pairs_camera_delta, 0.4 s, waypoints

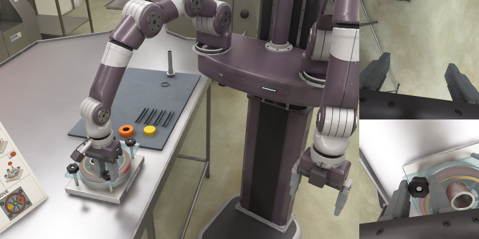R -212 162 1056, 3 83 56, -91 -20 35, 34. L 320 186 838, 3 82 57, 79 32 -52, 94. Base. Camera 1630, -3 -83 -56

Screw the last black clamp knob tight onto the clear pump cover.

R: position x=+1 y=+0 z=+0 rotation rx=+0.2 ry=+2.3 rz=+1.5 grip=+15 | L: position x=+0 y=+0 z=+0 rotation rx=-0.1 ry=+0.0 rz=+0.0 | base forward=+0 left=+0 turn_left=+0.0
